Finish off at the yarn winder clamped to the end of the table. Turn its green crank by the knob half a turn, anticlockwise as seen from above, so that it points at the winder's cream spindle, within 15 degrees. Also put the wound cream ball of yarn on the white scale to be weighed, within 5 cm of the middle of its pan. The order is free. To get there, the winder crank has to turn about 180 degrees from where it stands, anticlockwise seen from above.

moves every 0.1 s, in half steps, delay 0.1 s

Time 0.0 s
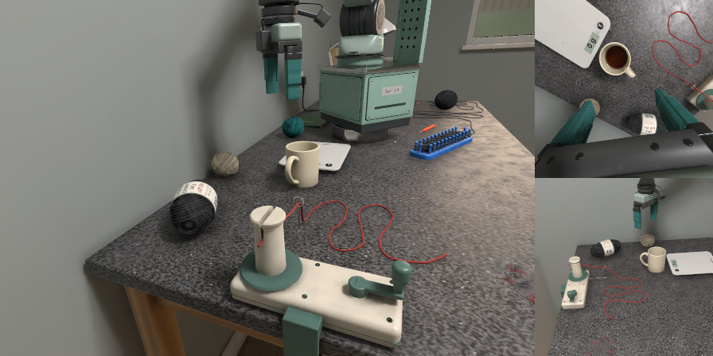C524 R510522411500600500537500407094e546415467

hold
R487512508500504503500
R466532522499510504500
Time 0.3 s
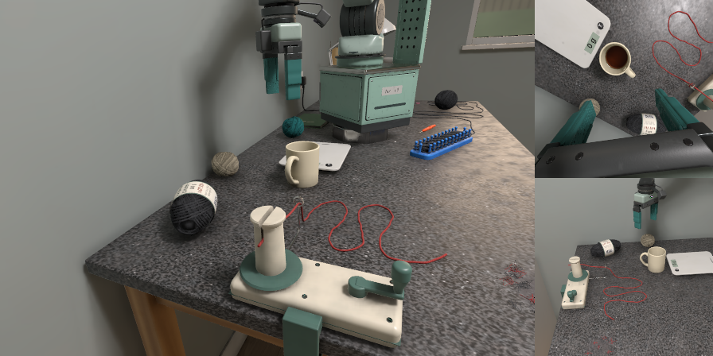C524 R510522411500600500537500407094e546415467

R448550536501518506500
R436560542503524510500
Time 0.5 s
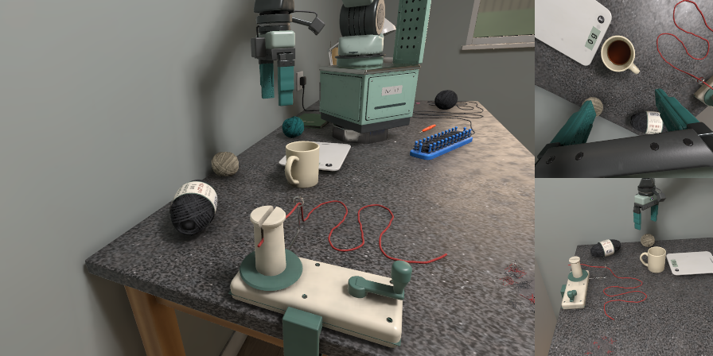C524 R505526414498600500532501405094e544416466

R432562544503530512500
R431564546502532514500
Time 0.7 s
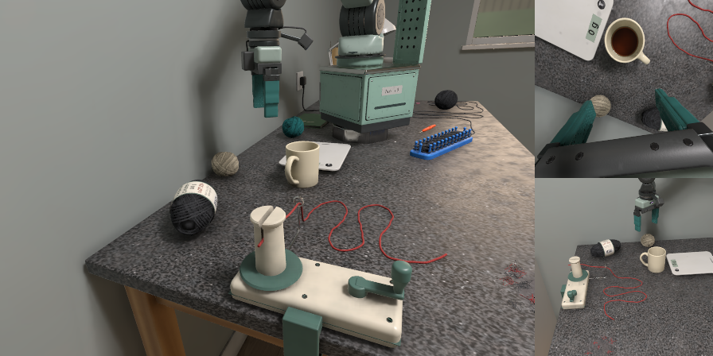C524 R498533419494600502523503403094e542419465

R431564546502532514500
R431564546502532514500
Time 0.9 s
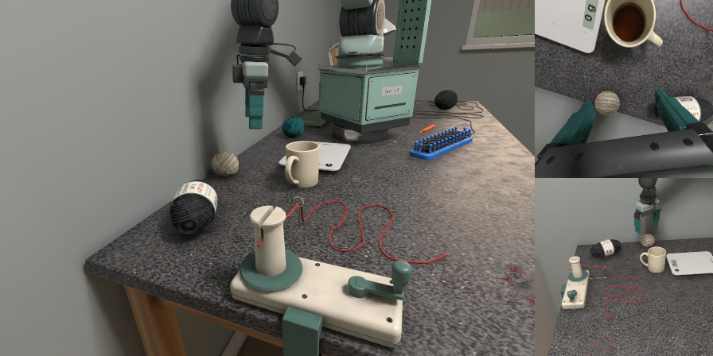C524 R493538422491600503514504401094e539422463

R435560544500530513500
R439554542502526511500
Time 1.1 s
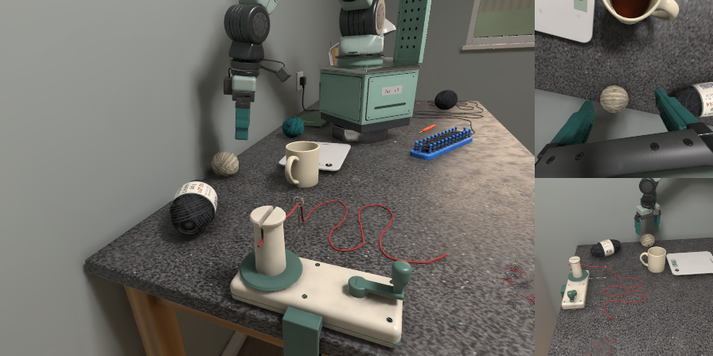C524 R486544427487599505502505400094e536427460

R448546536501518508500
R459538529501514506500
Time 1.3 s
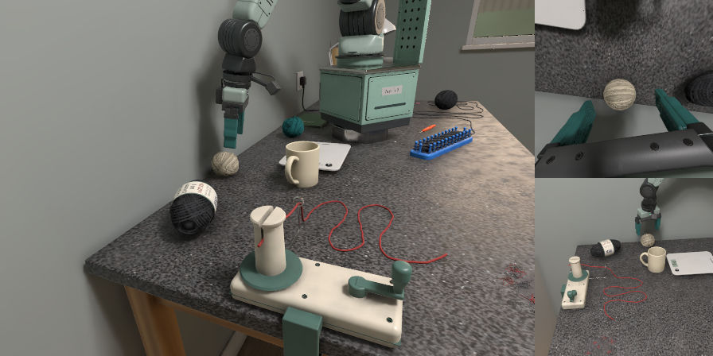C524 R478552432483598507490506401094e534432458

R471526519499508504500
hold
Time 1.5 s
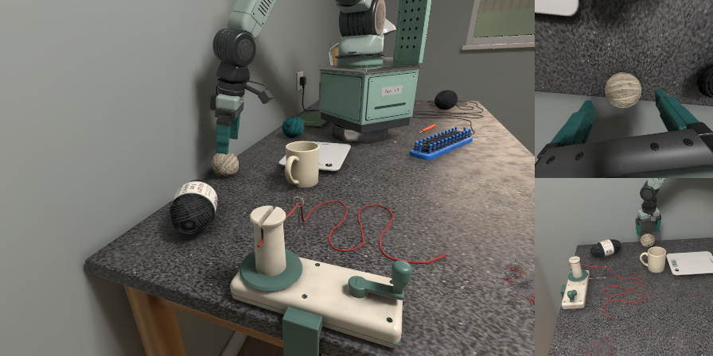C524 R474555435482598508486506401094e531435458

hold
hold
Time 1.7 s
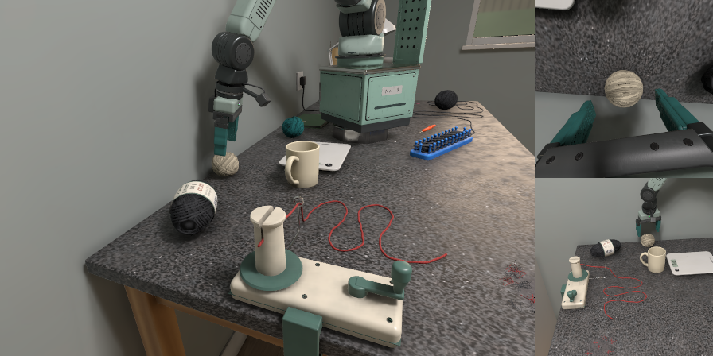C524 R473556436481598508485505401094e530437457

R500504500
R496528502
R492554504
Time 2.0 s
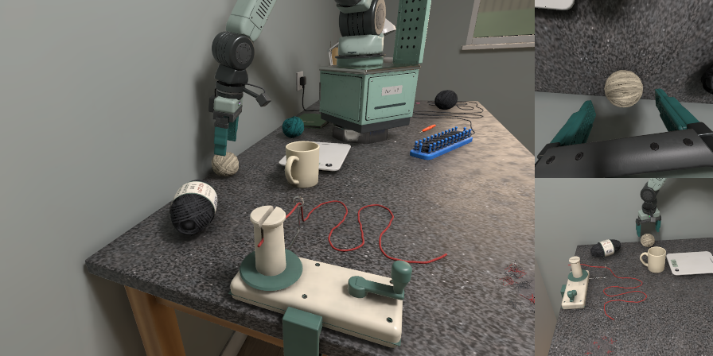C524 R473556436481598508486505401094e530437457

R491566506
R492560504
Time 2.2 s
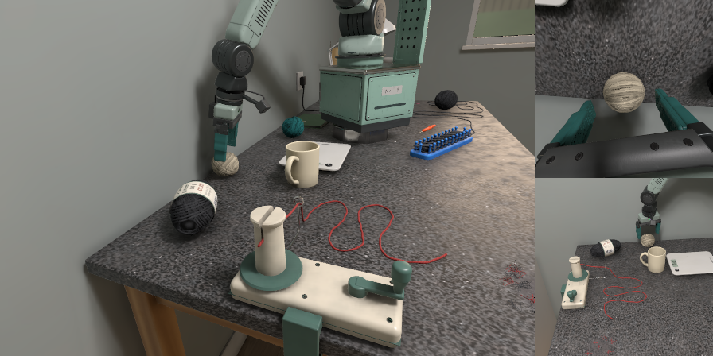C524 R472562436481598508486505401094e528441456

R493550502
R496536502500500500500
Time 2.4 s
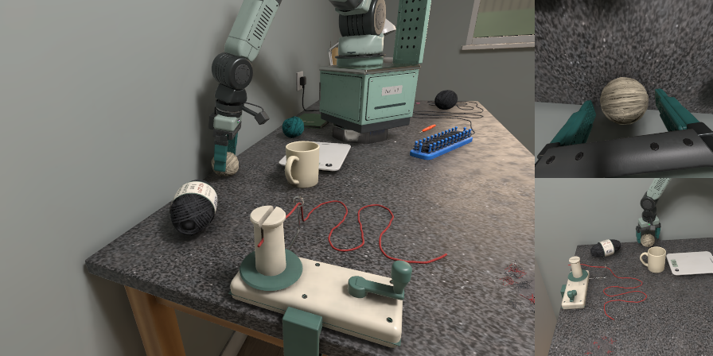C524 R471568437481598508485505401094e526446455

R499520502
hold
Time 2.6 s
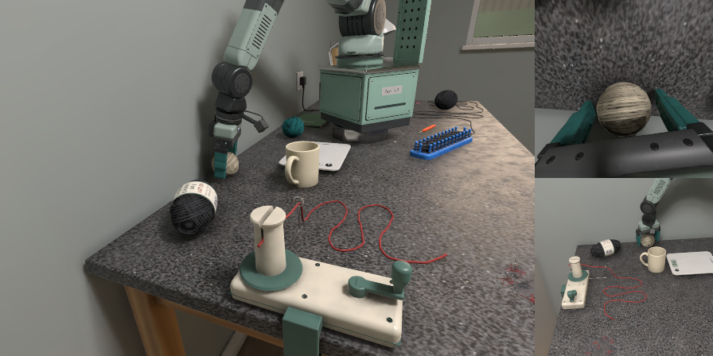C524 R471572437481598508485506401094e524449454

hold
R500500500
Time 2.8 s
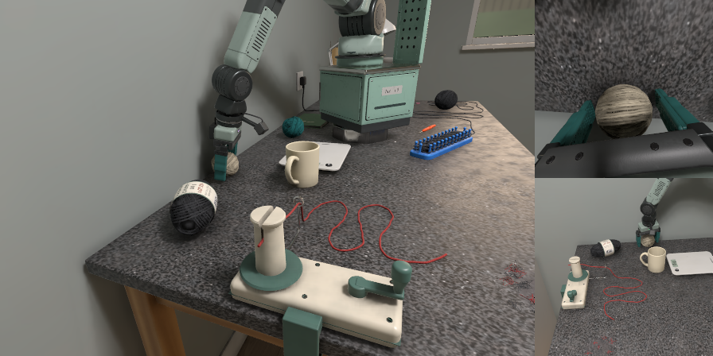C524 R471573437481598508485505401094e524450454

R500500500500500500460
R500500500500500500460
R499500502500500500460
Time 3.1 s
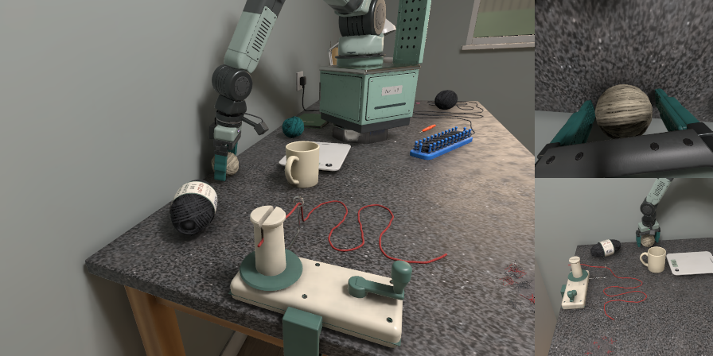C524 R471573437481598508485505401093e524450454

R499500502500500500464
R500500500
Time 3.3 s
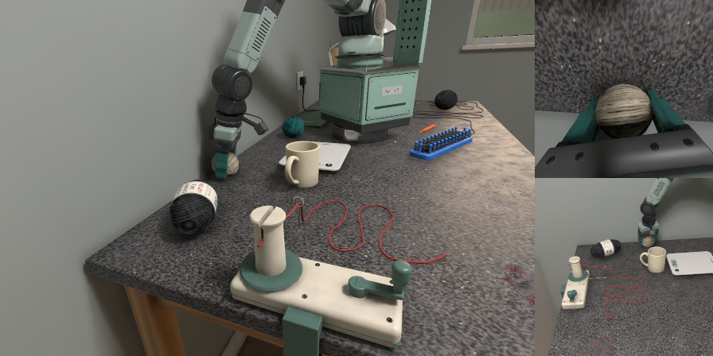C524 R471573437481598508485505401073e524450454

hold
R500496500
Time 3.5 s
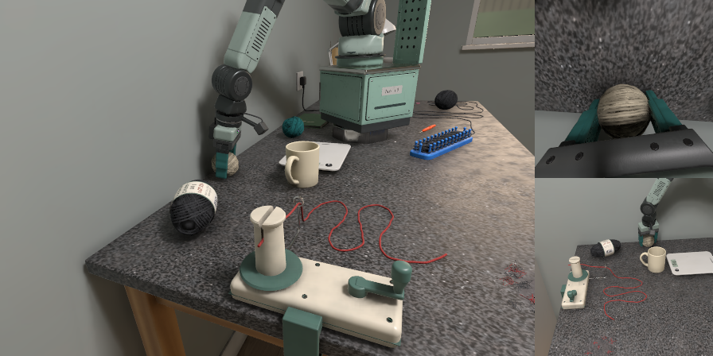C524 R471573437481598508485505401066e524450454

R500478500
R500460500
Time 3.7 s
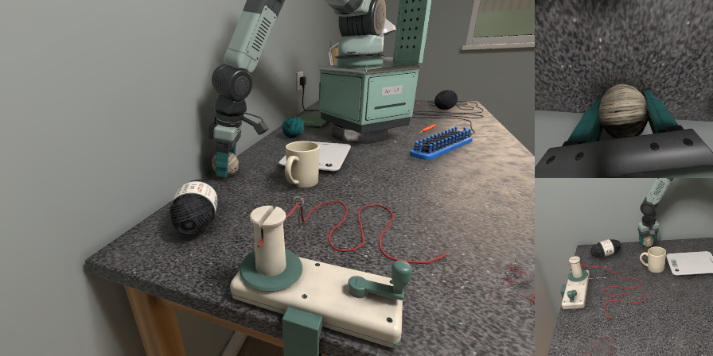C524 R471573437481598508485505401061e524450454

R498452499
R500458500
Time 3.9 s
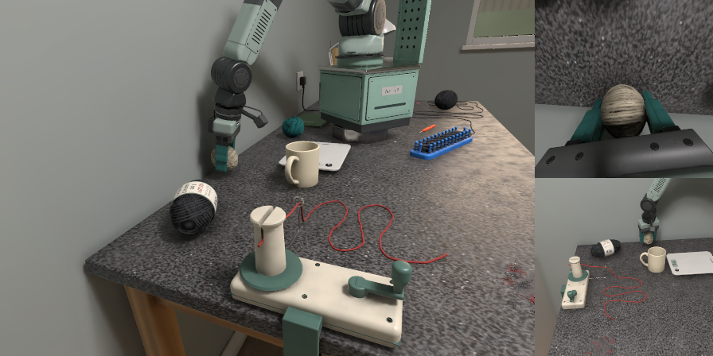C524 R471568437481598508485505401057e525446455

R500474500
hold
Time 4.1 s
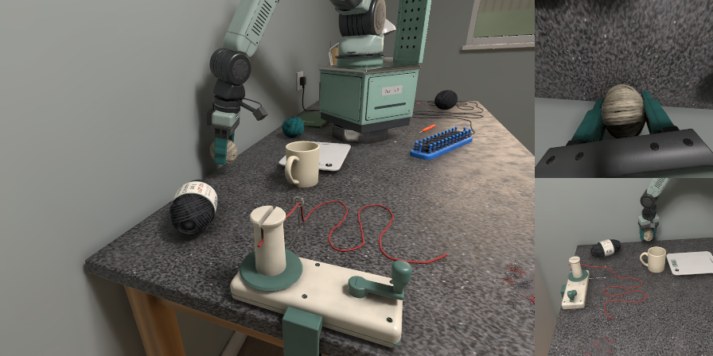C524 R471564437481598508485505401056e526443456

hold
R520484507
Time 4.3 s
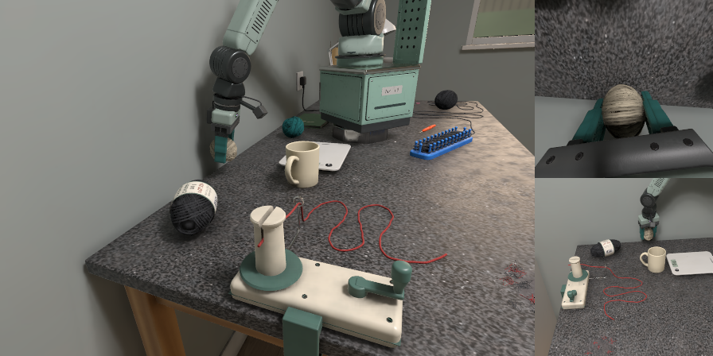C524 R471563437481598508485505401055e526442456

R543470517
R570474527500496500500
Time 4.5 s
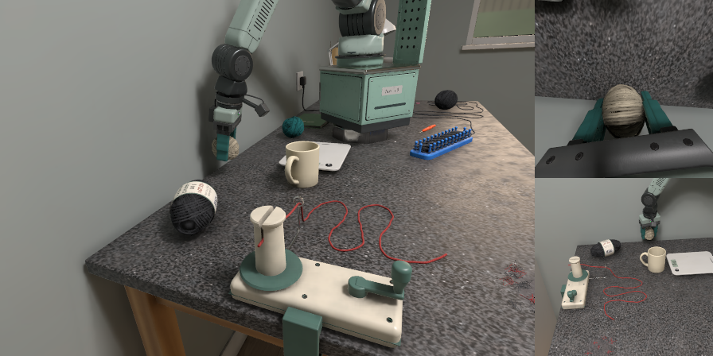C524 R473561438481598508485505401054e527441457

R587488537501494498500
R597496540501494498500
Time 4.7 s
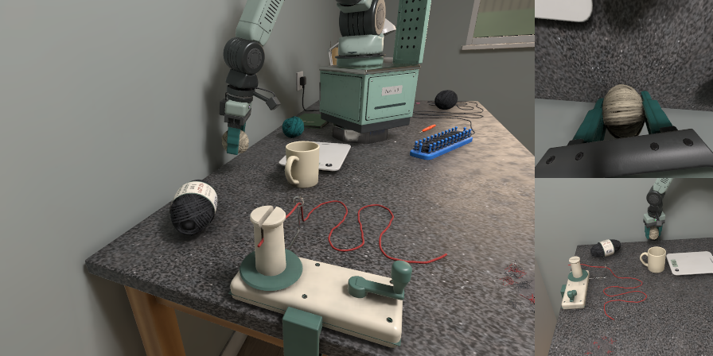C524 R481559441481598508487505401054e531435457

R595498540500494500500
R597500540500492500500
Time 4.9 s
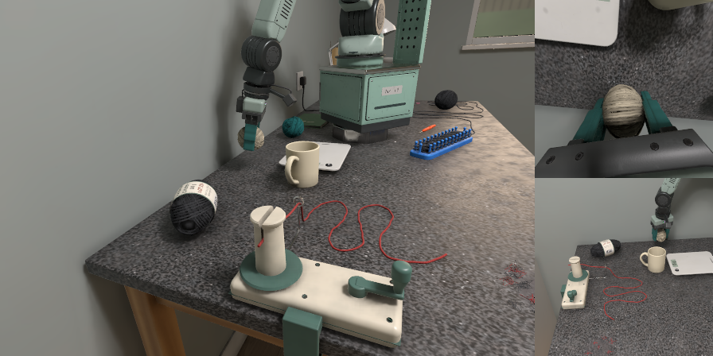C524 R491559445481598507489505401054e536430458

R597500540501492498500
R596500539501492498500
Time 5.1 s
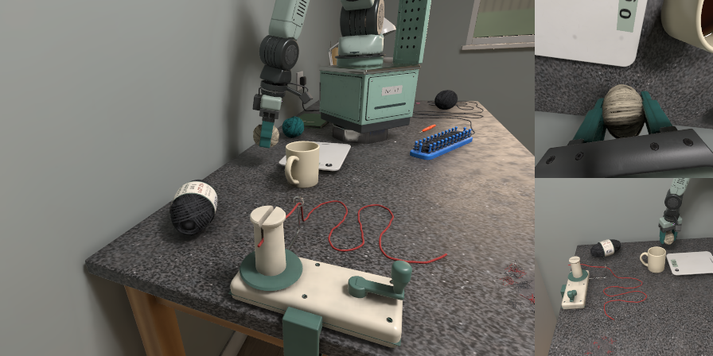C524 R501559450480598506493505400054e541427457

R594500537500492500500
R596500539500492500500
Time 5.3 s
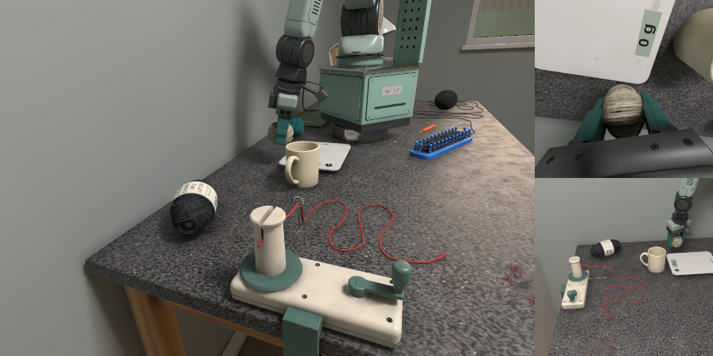C524 R511559454480598506495505400054e546424457

R593502539500492500500
R589508538501492498500
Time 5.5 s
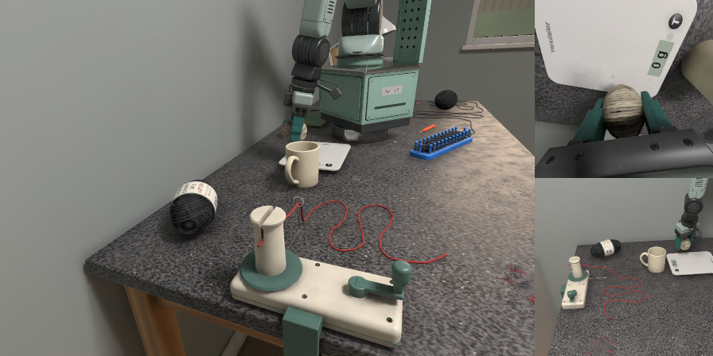C524 R519559457480598505498505400054e551422456

R576516532501494498500
R553528522
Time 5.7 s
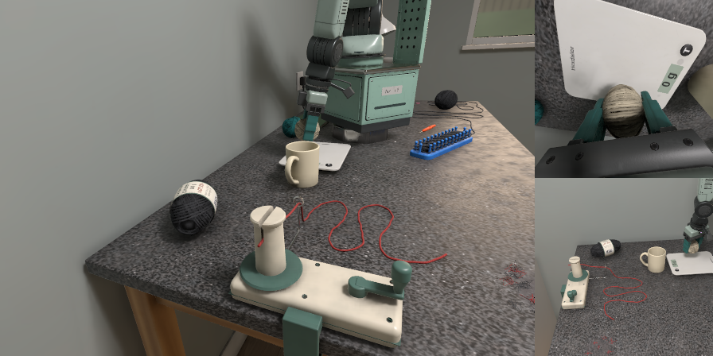C524 R530560462480598505501505400054e556422454

R535538513500498500500
R516540505
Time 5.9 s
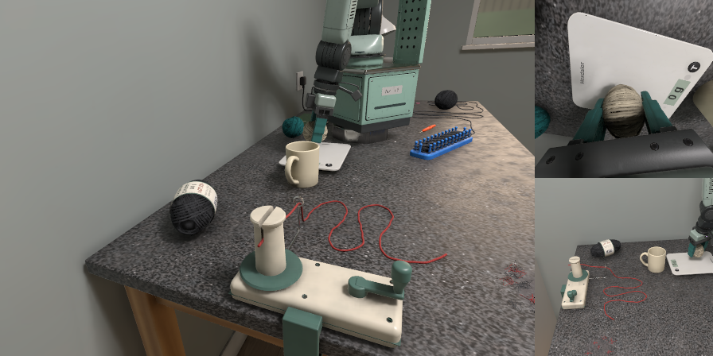C524 R534562463480598505502506400054e558424452

R506532502
R500518500
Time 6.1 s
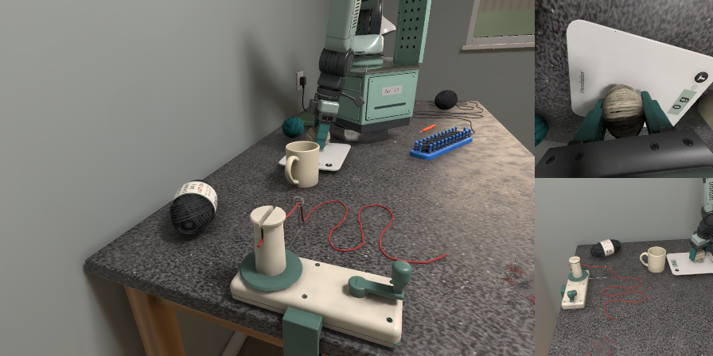C524 R537567464480598505503506400054e558429448

hold
hold
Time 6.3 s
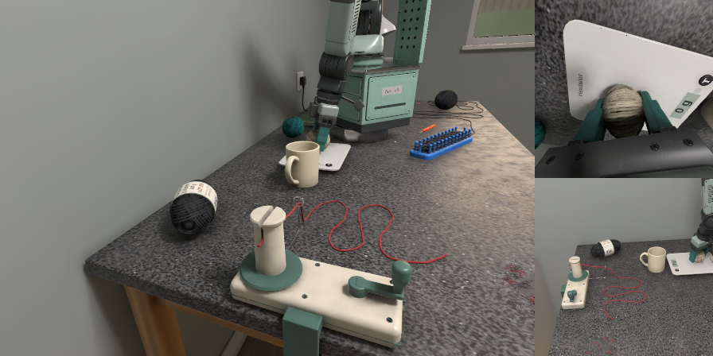C524 R537569464480598505502505400054e556431447

hold
R500500500500500500540
R500500500500500500540
R500500500500500500540
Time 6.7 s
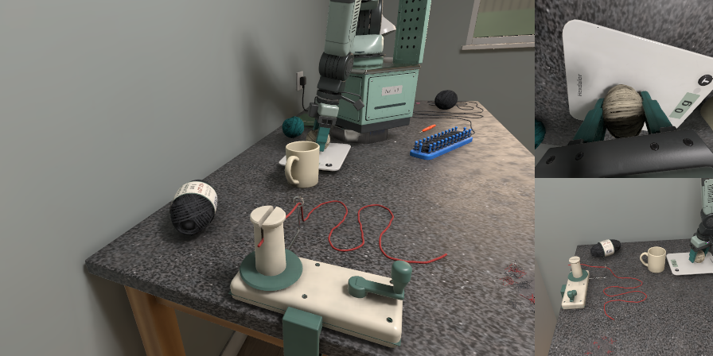C524 R537569464480598505502505400054e556431447

R500500500500500500533
hold
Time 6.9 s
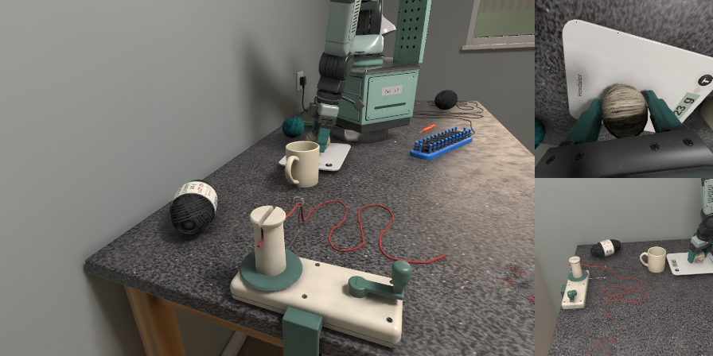C524 R537569464480598505502505400076e556431447

hold
hold
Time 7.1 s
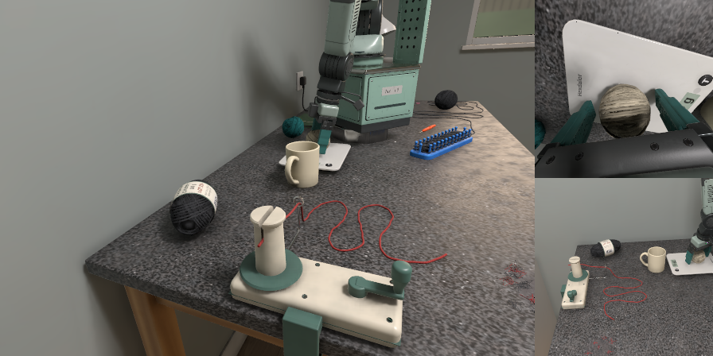C524 R537569464480598505502505400094e556431447

hold
R486468499
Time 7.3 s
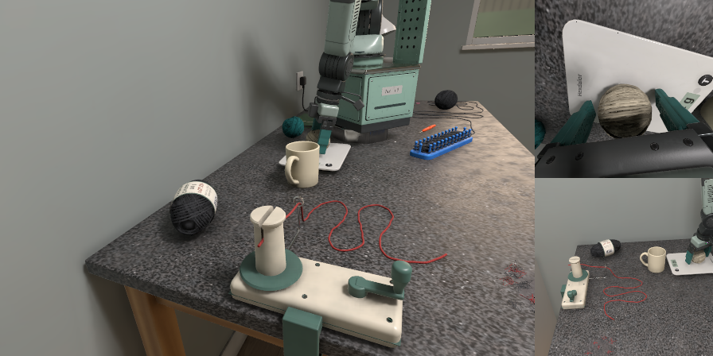C524 R537569464480598505502505400094e556431447

R471434496
R460410493499498502500
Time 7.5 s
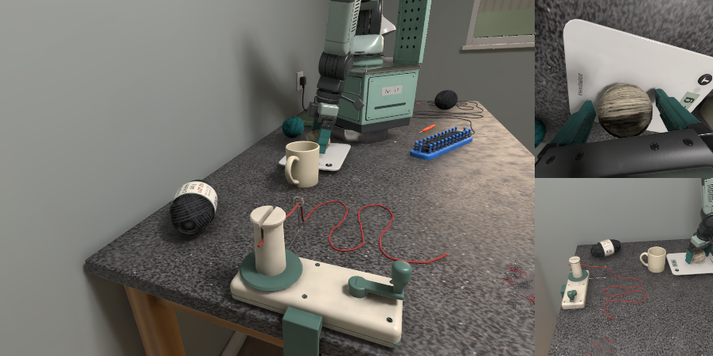C524 R537568464480598505503506400094e556429448

R459404492499496502500
R459400482496492505500
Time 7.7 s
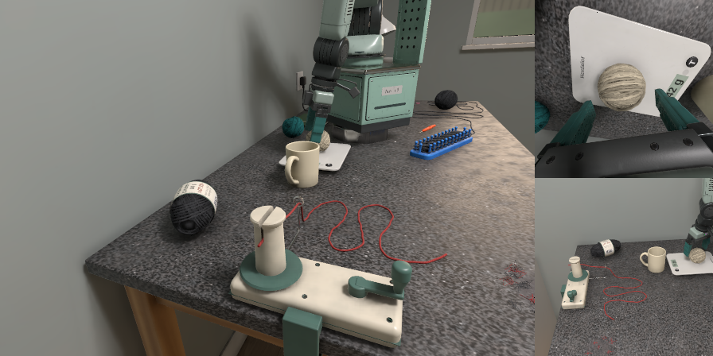C524 R532557463480598504503505400094e558420456

R462408464494486508500
R477436433494482511500
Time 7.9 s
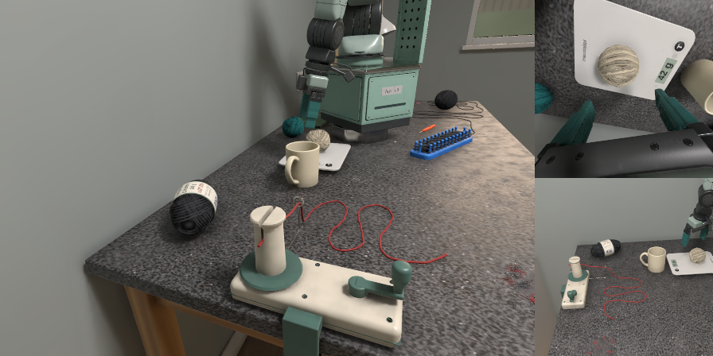C524 R528549463479598503504504400094e561411464

R493464405493482512500
R508490392492480511500
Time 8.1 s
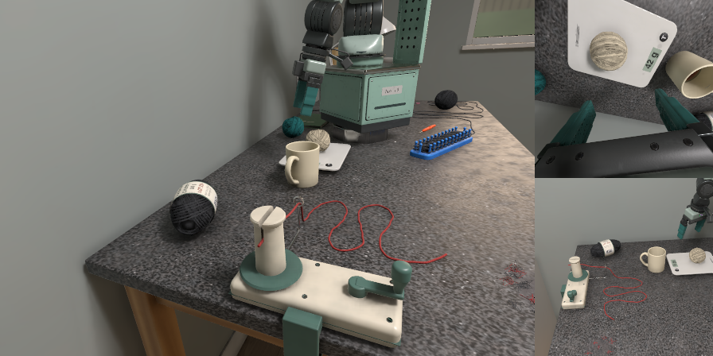C524 R524539456475597499512502401094e567406469

R516502385490478513500
R516506387490478513500
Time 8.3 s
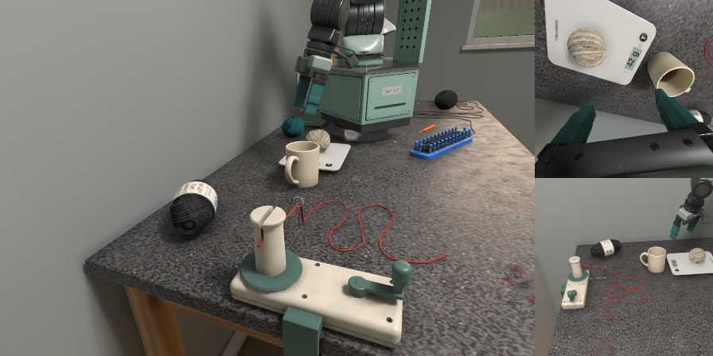C524 R525537444471596494519499402094e572408466

R518506384489476514500
R517506386488474513500
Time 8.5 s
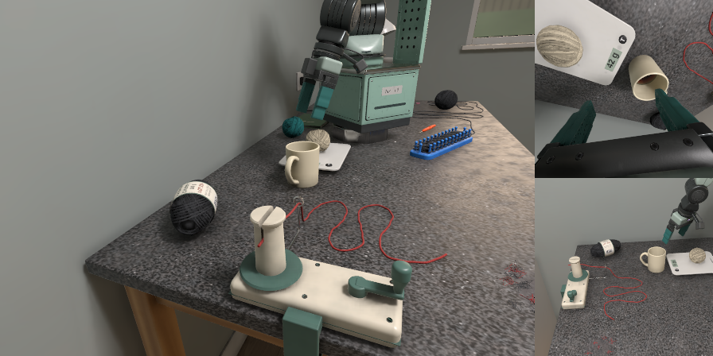C524 R527538432467594488527497404094e577411461

R518506384486474515500
R518506384486474515500
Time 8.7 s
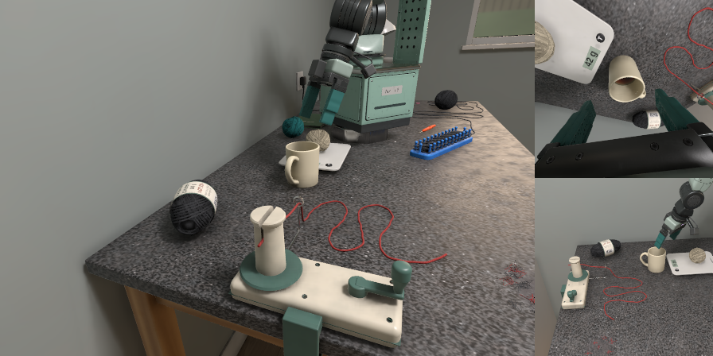C524 R529539424465592484533496406094e582414457

R518506384488472516500
R518504384488472516500
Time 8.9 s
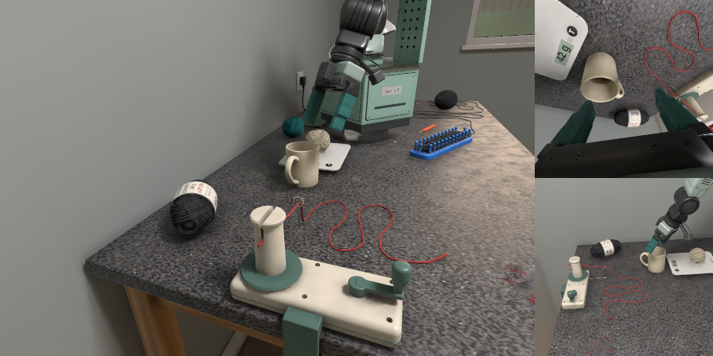C524 R531539408461589474544493411094e586419453

R519504387486474515500
R517504386486474515500
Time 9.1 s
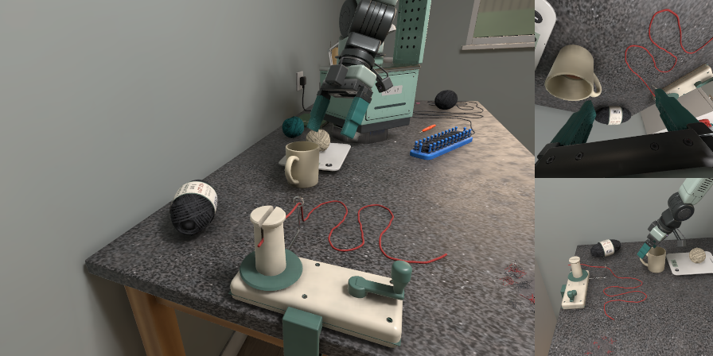C524 R533540396459585467554493416094e590423449

R517504386488472513500
R519504387489474514500
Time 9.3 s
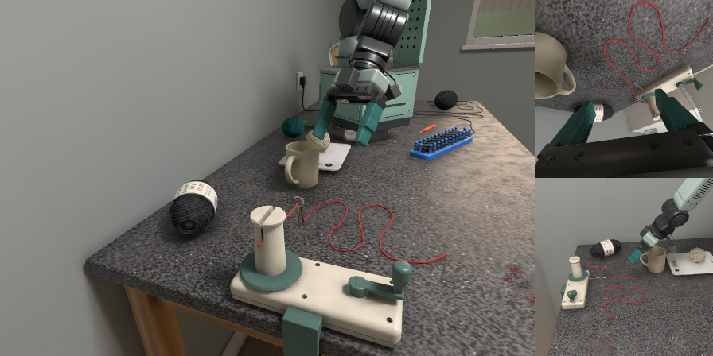C524 R535540387459582461560492420094e593429446

R520506385488474516500
R520506388488474513500
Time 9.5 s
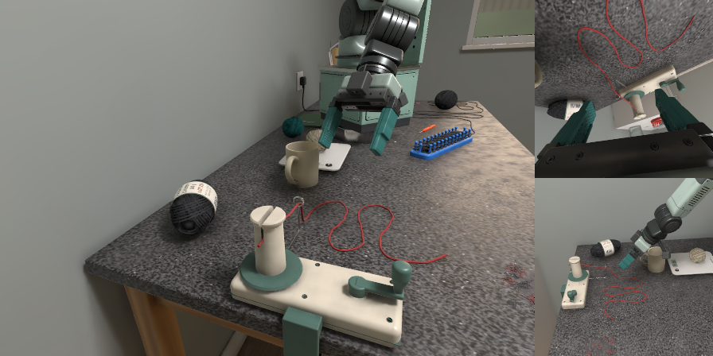C524 R537541372459577452570492429094e594434443

R519504387488476513500
R519504387488476513500
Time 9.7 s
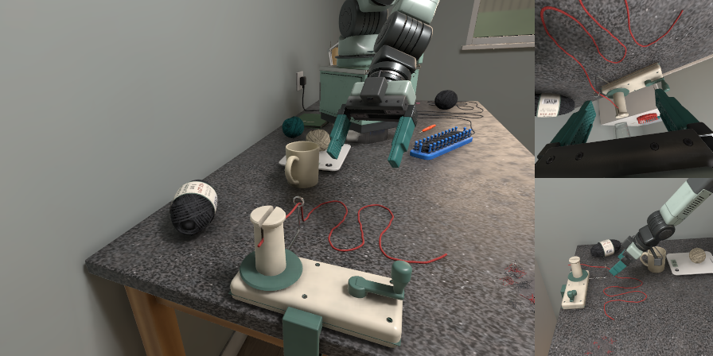C524 R540542360460573445576493436094e595440439

R518508389490476513500
R508518389490478513500
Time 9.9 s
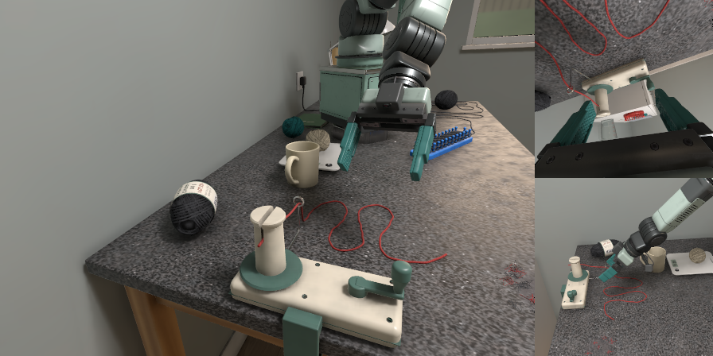C524 R542542348462569439582495443094e595447436

R499530394490480510500
R486546408491482508500
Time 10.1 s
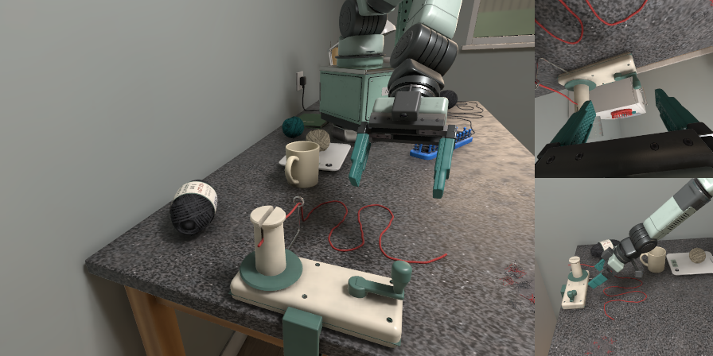C524 R543543339463566435585496448094e593455433

R478552422491486508500
R476554435495490506500
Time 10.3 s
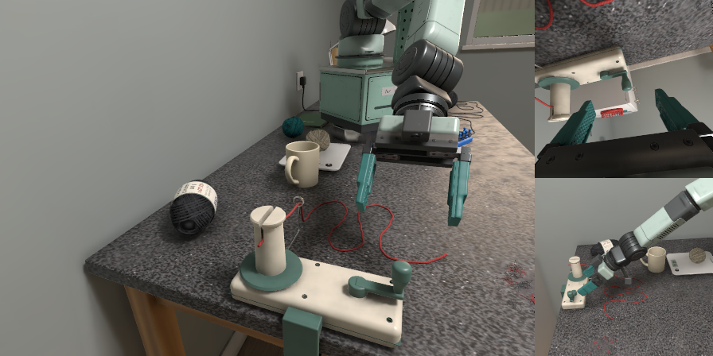C524 R542548326466562429590498456094e588465430

R478546446495494504500
R479536462
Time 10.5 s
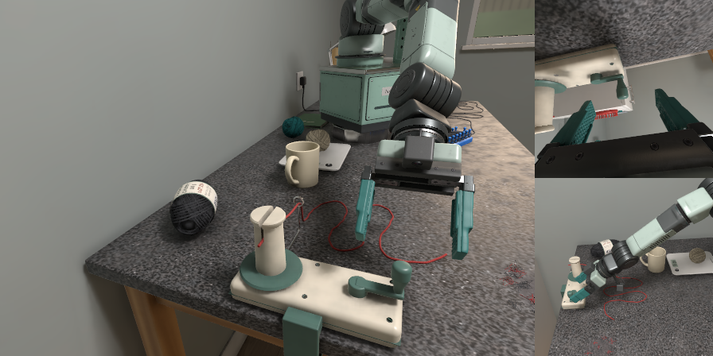C524 R541554319467560427591500459094e582477428

R483528473
R489514484500500500500
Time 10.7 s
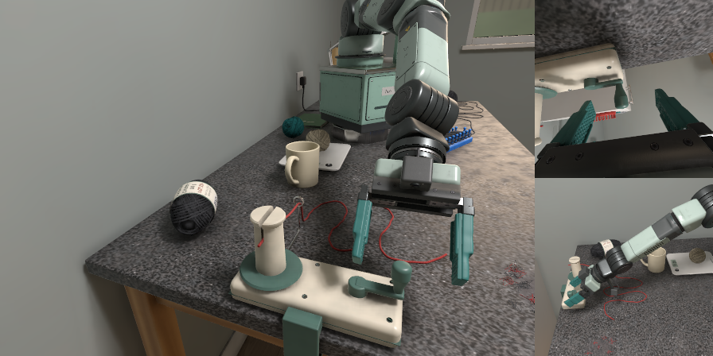C524 R539558314468559426592500460094e577486428

hold
R498500499
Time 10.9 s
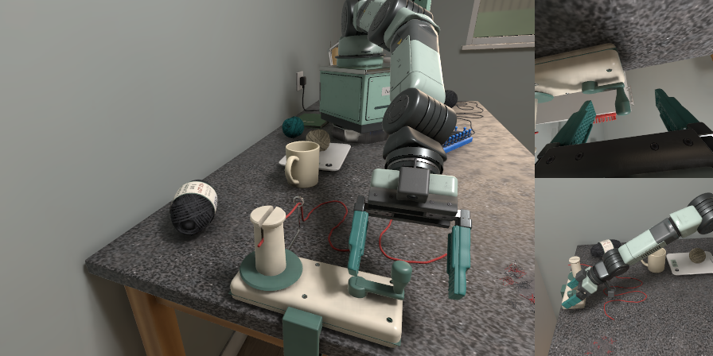C524 R537559313468559426592500460094e574492429

hold
hold
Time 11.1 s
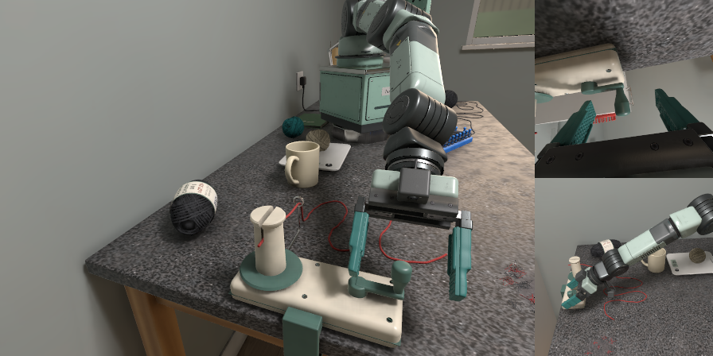C524 R537559312468559426592500460094e574493429

R500500500500500500460
R500500500500500500460
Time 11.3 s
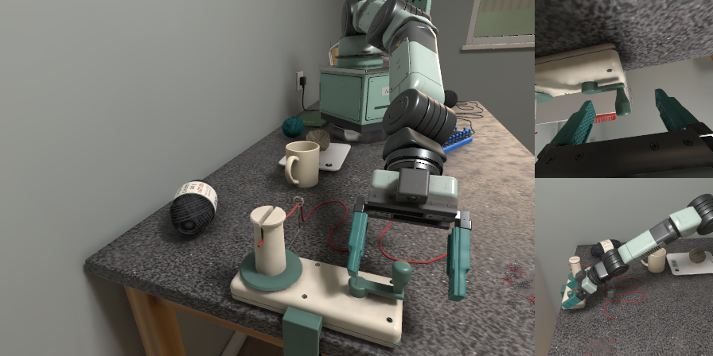C524 R537559312468559426592500460094e574493429

R500500500500500500460
R500500500500500500460
